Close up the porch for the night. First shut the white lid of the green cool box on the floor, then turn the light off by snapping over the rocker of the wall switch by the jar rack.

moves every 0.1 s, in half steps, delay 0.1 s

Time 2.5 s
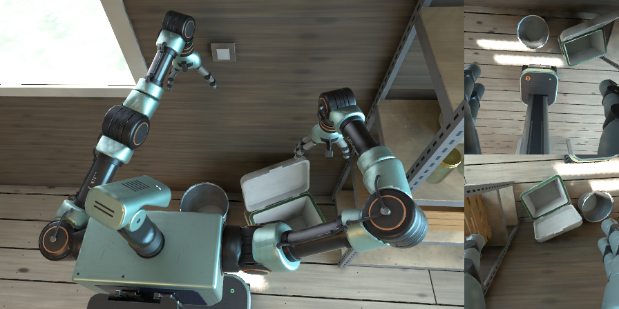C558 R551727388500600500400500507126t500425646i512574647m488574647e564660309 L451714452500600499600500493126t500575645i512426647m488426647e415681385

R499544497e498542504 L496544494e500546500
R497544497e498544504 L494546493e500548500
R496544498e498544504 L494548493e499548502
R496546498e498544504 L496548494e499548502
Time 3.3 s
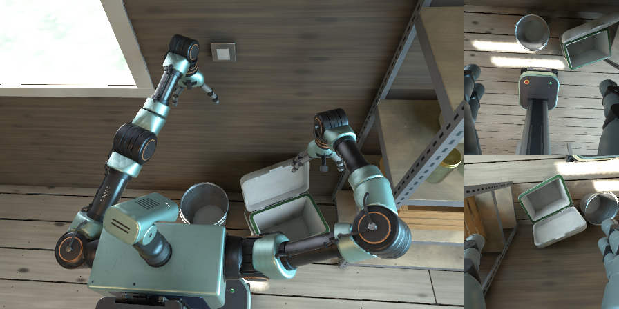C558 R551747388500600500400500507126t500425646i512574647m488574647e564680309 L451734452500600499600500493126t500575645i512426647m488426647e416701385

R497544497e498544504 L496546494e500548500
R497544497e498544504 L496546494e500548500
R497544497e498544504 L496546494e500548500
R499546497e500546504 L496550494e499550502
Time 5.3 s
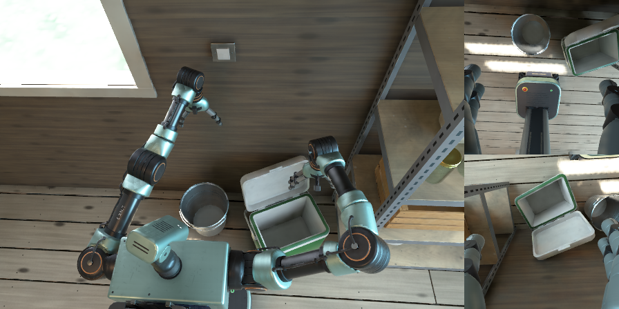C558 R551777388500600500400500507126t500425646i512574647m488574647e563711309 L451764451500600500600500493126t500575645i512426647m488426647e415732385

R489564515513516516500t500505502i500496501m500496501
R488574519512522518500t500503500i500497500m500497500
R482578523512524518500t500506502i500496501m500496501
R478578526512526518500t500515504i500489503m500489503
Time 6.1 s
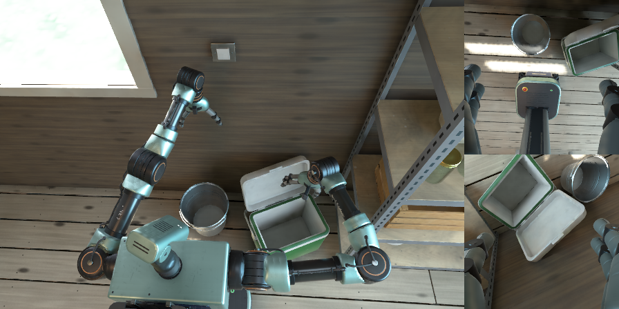C558 R544807398477596518411472535112t500436648i512565649m488565649e579756311 L451764451500600500600500493126t500575645i512426647m488426647e415732385

R479556530505520515500t500499497i500500498m500500498e479628524
R477560536502522516500t500502499i500498499m500498499e466634529
R473566543500522520500t500504500i500496500m500496500e451638536
R469568548499524519500t500507501i500495501m500495501e439630544
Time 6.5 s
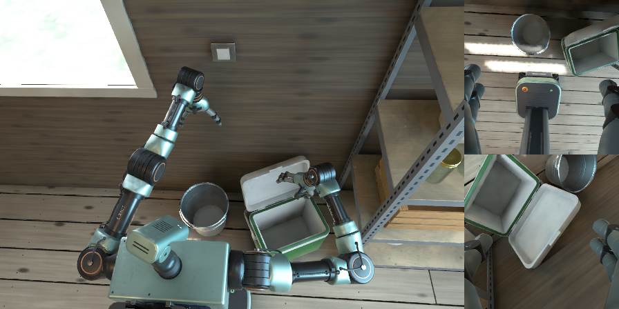C558 R539819406468592524421460547112t500435646i512564647m488564647e575783316 L451764451500600500600500493126t500575645i512426647m488426647e415732385

R466570555497524518500t500515502i500490502m500490502e427622552
R464570561495526517500t500502500i500497500m500497500e413610559
R459570567493526517500t500499499i500498499m500498499e406594565
R451570571489528515500t500496499i500499499m500499499e398580573
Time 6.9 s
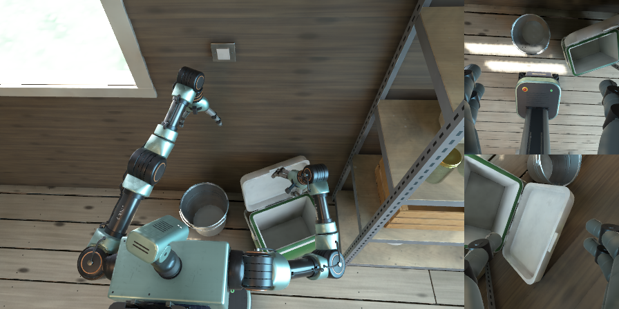C558 R532834418460588527437452561096t500444647i512557648m488557648e560808326 L451764451500600500600500493126t500575645i512426647m488426647e415732385

R447566571486528512500t500500499i500498499m500498499e397560576
R444564572484528508500t500504500i500497500m500497500e396542578
R440560571481530505500t500508500i500495500m500495500e399526577
R437558569480530500500t500502500i500499500m500499500e402512574
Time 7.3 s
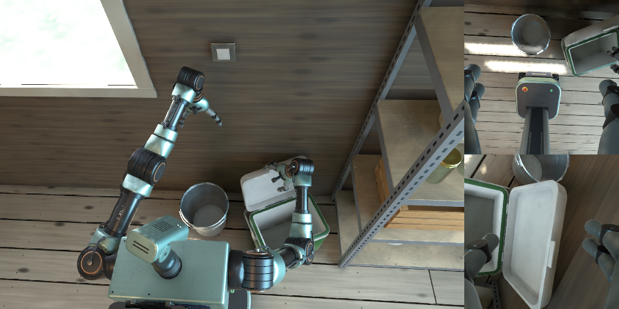C558 R521849434458587525455455577095t500443646i512555647m488555647e539821341 L451764451500600500600500493126t500575645i512426647m488426647e415732385

R436560566483528499500t500506500i500495500m500495500e408502570
R435562562484524496500t500498500i500501500m500501500e416494561
R443562550489520495500e430492549
R456552534495512496500e451494529
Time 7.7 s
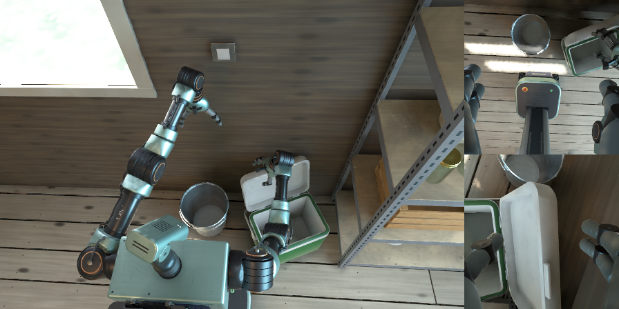C558 R508862447462590521470467590088t500447646i512552647m488552647e520821355 L451764451500600500600500493126t500575645i512426647m488426647e415732385

R473540519e472498516
R488516508e486500507
Re497502501
R501498498501502498500
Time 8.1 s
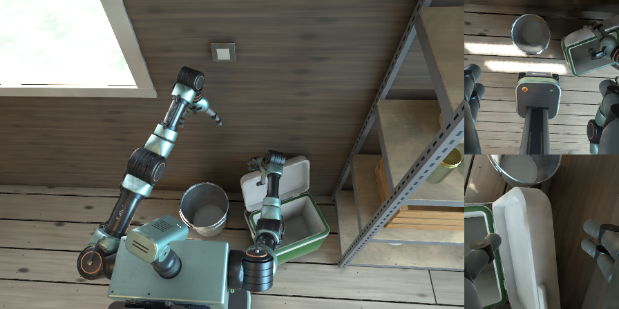C558 R503869451464591521473468591092t500445646i512554647m488554647e513820360 L451764451500600500600500493126t500575645i512426647m488426647e416732385

hold
hold
R494520504
R488542508498502499500
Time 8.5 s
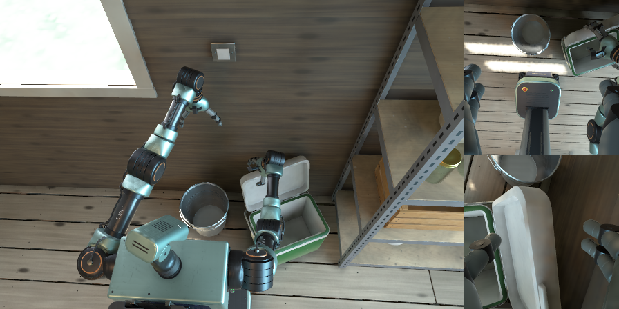C558 R503870451465591522474468591092t500445646i512554647m488554647e513820359 L451764451500600500600500493126t500575645i512426647m488426647e416732385

R481556509496502498500
R479556509497500497500
R481552505
R480550500499500497500
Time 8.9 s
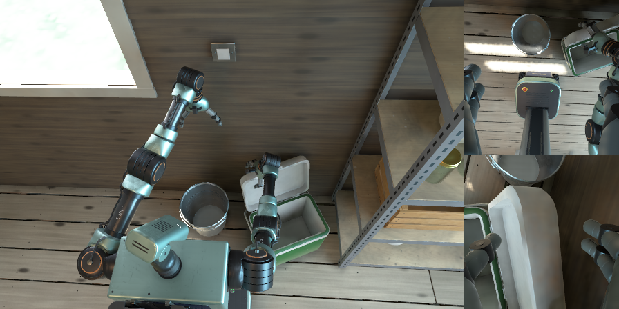C558 R500882453466592519474471592092t500445646i512554647m488554647e510818363 L451764452500600500600500493126t500575645i512426647m488426647e416732385

R481546499502500496500
R483542495
R495526481504500500500
R507508468507502505500
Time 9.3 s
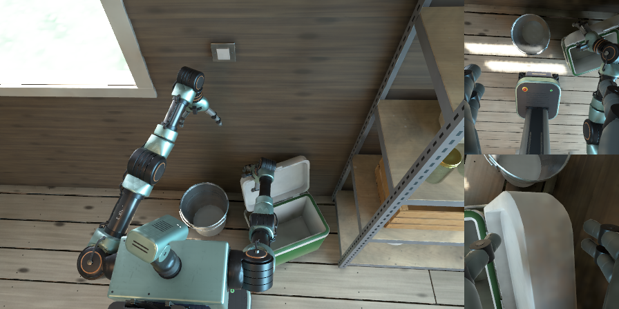C558 R496891453467592520473471592092t500445646i512554647m488554647e507817364 L451764452500600500600500493126t500575645i512426647m488426647e416732385

R517492455508502508500
R514482450508502508500
R515478439510500508500
R514480430510498508500
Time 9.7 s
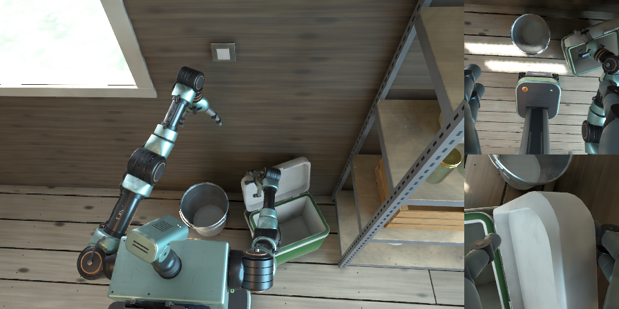C558 R499889444464590525476464590093t500445646i512554647m488555647e510826352 L451764451500600500600500493126t500575645i512426647m488426647e416732385

R519486417512496507500
R522494410514496508500m500498500
R530496402517498507500
R533496401516498504500
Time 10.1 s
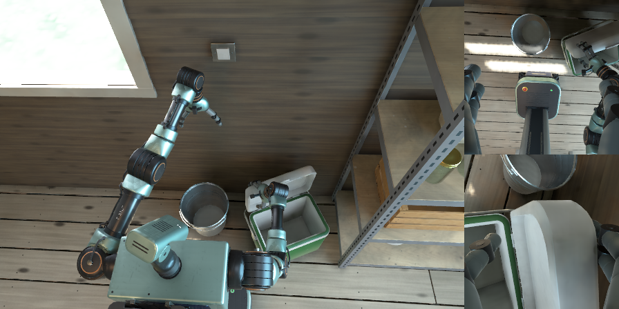C558 R503887427458585533476455586093t500445646i512554647m488555646e517834332 L451764451500600500600500493126t500575645i512426647m488426647e416732385

R533502401514500502500
R528512406515500500500t500496500i500504500m500503500
R527532409518502499500m500504500
R526552416519504497500t500496500i500504500m500504500
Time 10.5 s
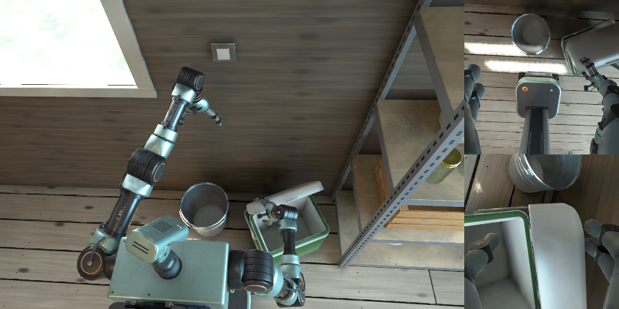C558 R511890405458580544476444579097t500442646i512557647m488556647e531832301 L451764451500600500600500493126t500575645i512426647m488426647e415732385

R524564428519508495500t500495500i500505500m500506500
R521570435520510493500t500498500i500503500m500503500
R517572442519514495500t500493500i500506500m500506500
R517570455518516494500t500497500i500503500m500503500
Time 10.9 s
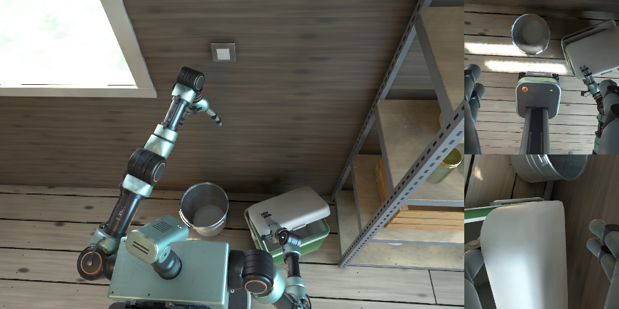C558 R515902393463575555478436573106t500437646i512561647m488560647e532829288 L451764451500600500600500493126t500575645i512426647m488426647e415732385

R513568462513516495500t500493499i500506500m500506500
R510562472510516496500t500497499i500503500m500503500
R506556481509516499500t500495499i500505500m500505500
R504548486506516500500
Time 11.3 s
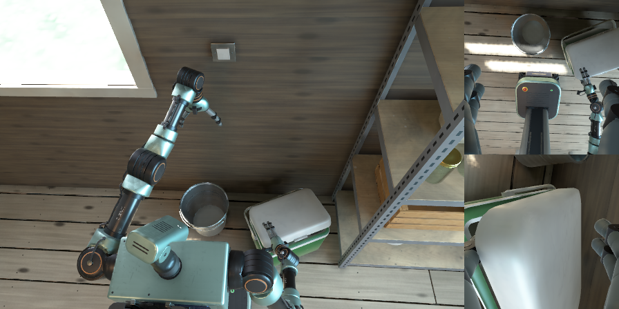C558 R518917386472570566485429569120t500429644i512566647m488566647e525830283 L451764451500600500600500493126t500575645i512426647m488426647e415732385

R505534487506512500500t500495500i500505500m500505500
R507522483504508500500t500499501i500503500m500503500
R508510480503504499500t500500502i500504500m500504500
R507504479t500504503m500503500
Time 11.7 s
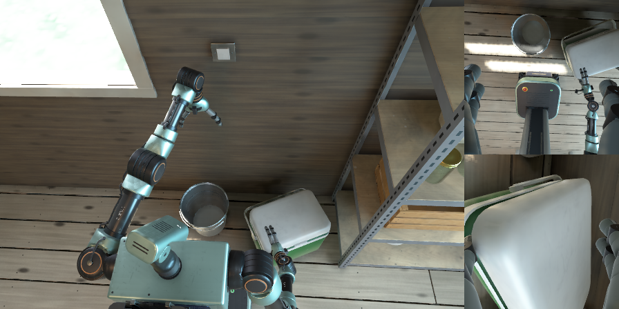C558 R520924383477567571491426567126t500422643i512572647m488571647e521831283 L451764451500600500600500493126t500575645i512426647m488426647e415732385

R507504479t500506503
R507506479t500508503
R507506477t500508503
R506504474t500503502
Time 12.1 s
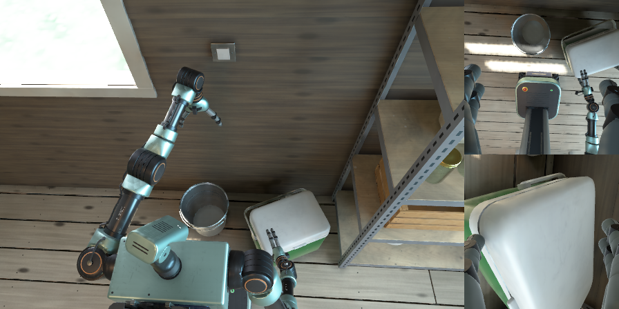C558 R521925379477567571491426567126t500427646i512574647m488574646e522831282 L451764451500600500600500493126t500575645i512426647m488426647e415732385

R507496468t500498500
R508488464t500496499
R506488474
Rt500498499
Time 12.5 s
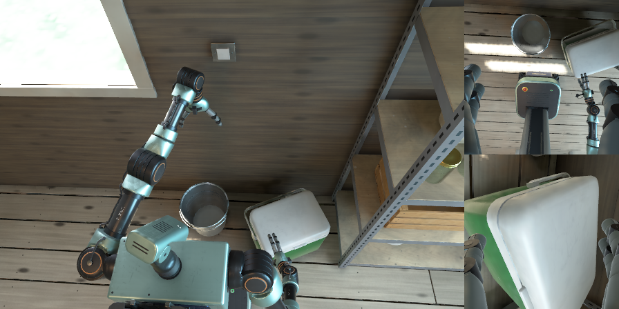C558 R523924372478567571490426567126t500426646i512574647m488574646e524828278 L451764451500600500600500493126t500575645i512426647m488426647e415732385

hold
hold
R502482490 L495488507504496491500
R506466481 L495476517508494482500
R510448472 L493460527509490473500e472492506
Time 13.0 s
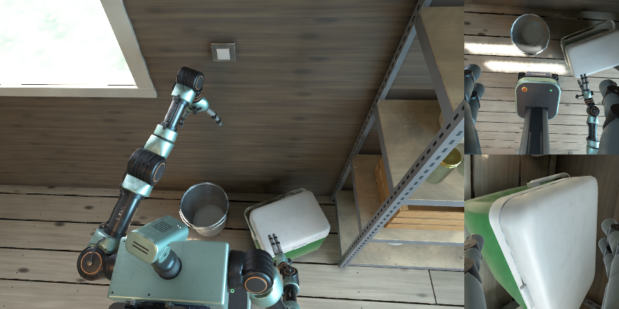C558 R523923372477567571491426567126t500425646i512574647m488574646e525827275 L451764452502600501600498494126t500575645i512426647m488426647e415732385

R509438469 L493452532510486470500e468464500
R509434467 L497438529511482468500e468462498
R507438466 L500436526511482468500
R506452476 L503434523511482468500
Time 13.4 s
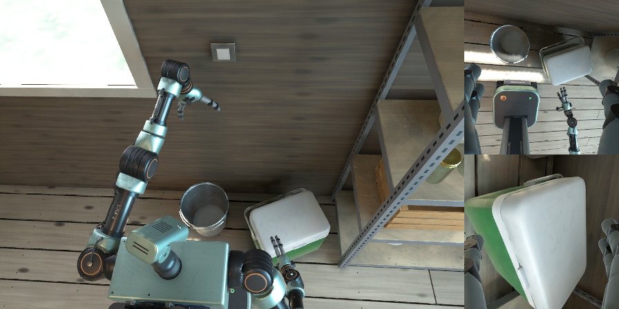C558 R525911365478567570490427567126t500425646i512574647m488574646e533817266 L451754459522597509598478503126t500575645i512426647m488426647e409729386

R502464484 L504432521511478468500
R501480492 L507436514508476471500
L507438509508476471500
L507440505508478471500
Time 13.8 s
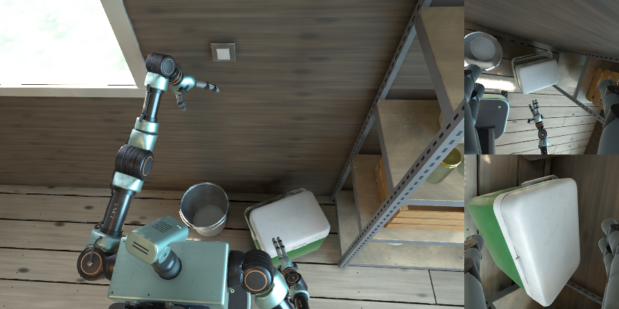C558 R526904361477567570491427567126t500425646i512574647m488574646e539810262 L453741464540589520589457515126t500575645i512426647m488426647e405730389

L505448504506478470500
L502454505507476468500
R498498499 L500460504509476469500
L498464506509480469500
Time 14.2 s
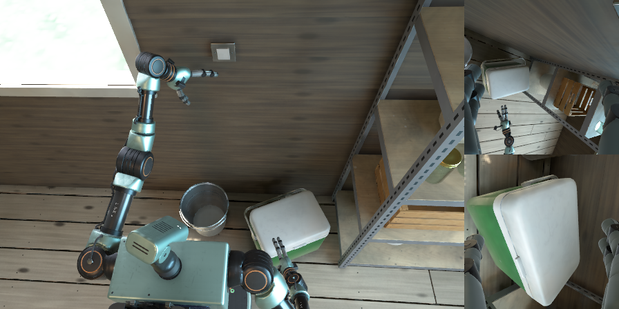C558 R526904361477567571491426567126t500425646i512574647m488574646e539810262 L454729465553578533574438526126t500575645i512426647m488426647e404738392

L496464505509480469500
L496464505509480469500
L497466501510480472500
L498472499510484476500
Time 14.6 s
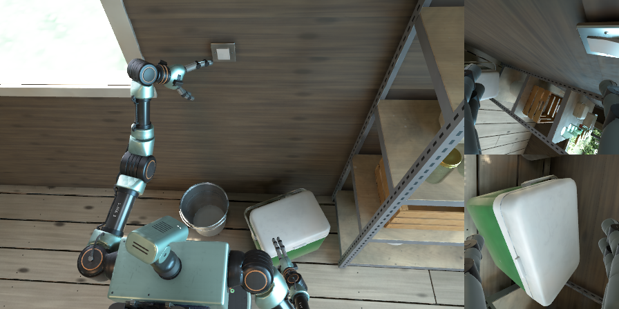C558 R526904361477567571491426567126t500425646i512574647m488574646e539810262 L454722467563563546554422531126t500575645i512426647m488426647e403748394

L499480497507488483500
L496488498502492490500
hold
hold
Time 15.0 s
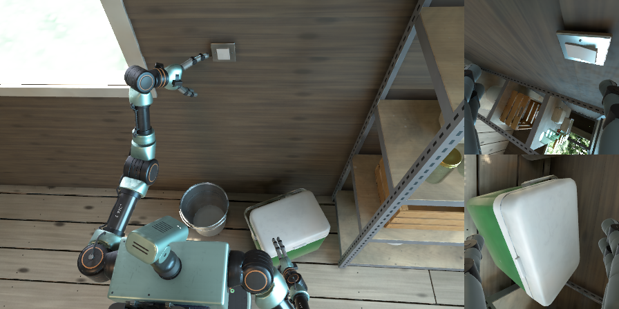C558 R526904361477567571491426567126t500425646i512574647m488574646e539810262 L455717467566552555541415532126t500575645i512426647m488426647e404753394

hold
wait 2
R501496498 L495498496
hold
L497498497
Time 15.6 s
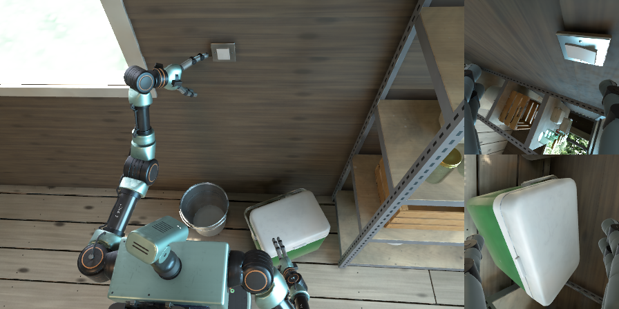C558 R527904361477567571491426567126t500425646i512574647m488574646e539810262 L454717467566552555540415533126t500575645i512426647m488426647e403754394

R498498499
hold
L500498500
L515508511
L530520521502502501500
L542528528
